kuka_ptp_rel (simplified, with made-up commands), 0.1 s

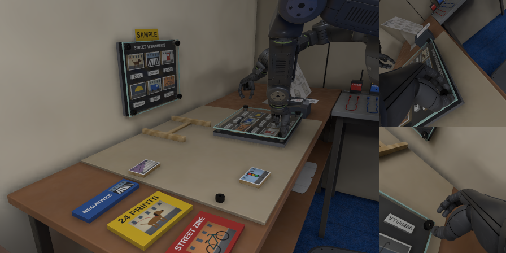R joints 94 67 -114 108 46 -58 81, 536 -345 101, 0 0 -100, 93 -36 0, 26, tips 12 20 104, 20 58 105, 5 59 105, -8 34 55, -18 33 50. L joints 111 16 -146 115 -1 5 84, 367 5 58, 0 -1 -100, 14 99 -1, 11, tips 17 -27 104, 20 -49 104, 5 -53 104, -9 -35 48, -18 -34 44. Torso joints 724. Base. Camera 391 951 394, 30 -90 -32, -95 -31 -2

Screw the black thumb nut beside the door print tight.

R: PTP_REL {A1 -0.01, A2 -0.01, A3 -0.01, A4 -0.06, A5 0.03, A6 0.06, A7 -0.04}
L: PTP_REL {A1 -1.14, A2 -1.10, A3 1.38, A4 -4.10, A5 -3.71, A6 8.74, A7 -3.64}
L: GRIP(0.5)
